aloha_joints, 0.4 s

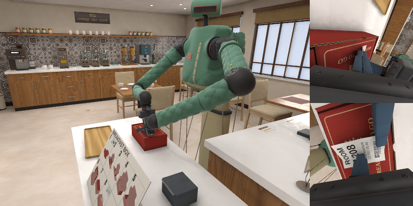R joints 42 25 -73 112 52 -89 169, 567 76 949, -2 18 -98, 100 -4 -3, 0. L joints 74 52 -115 108 -42 22 2, 618 113 956, -3 -82 -58, -3 -58 82, 0. Torso joints 921. Base. Camera 1085 1182 1499, -44 -85 -29, -89 46 0
[1.289, 0.905, -2.011, 1.890, -0.725, 0.382, 0.030, 0.00, 0.740, 0.438, -1.268, 1.947, 0.901, -1.554, 2.944, 0.00, 0.921, 0.000, 0.000, 0.000]

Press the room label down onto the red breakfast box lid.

[1.288, 0.907, -2.008, 1.891, -0.723, 0.382, 0.030, 0.14, 0.739, 0.436, -1.272, 1.942, 0.897, -1.553, 2.944, 0.04, 0.921, 0.000, 0.000, 0.000]
